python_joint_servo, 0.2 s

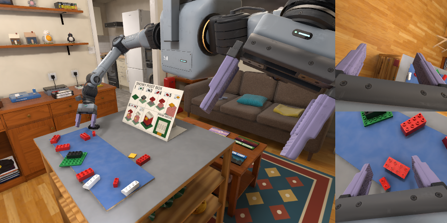R joints 69 79 -111 94 -19 20 -130, 438 -408 90, 35 53 -77, 83 -55 0, 79. L joints 77 125 -57 130 -65 15 -44, 325 531 452, 59 -3 -80, 38 -87 32, 94. Torso joints 750. Base. Camera 508 658 551, -46 -80 -38, -86 51 -2
right.servo_j([1.203, 1.383, -1.940, 1.643, -0.333, 0.353, -2.264])
right.gripper.move(0.079)
left.servo_j([1.348, 2.179, -0.991, 2.274, -1.134, 0.257, -0.763])
left.gripper.move(0.094)
torso.move(0.750)
base.move(0.000, 0.000, 0.000)

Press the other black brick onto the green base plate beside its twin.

right.servo_j([1.172, 1.451, -1.942, 1.602, -0.315, 0.417, -2.302])
left.servo_j([1.348, 2.178, -0.991, 2.274, -1.134, 0.256, -0.763])
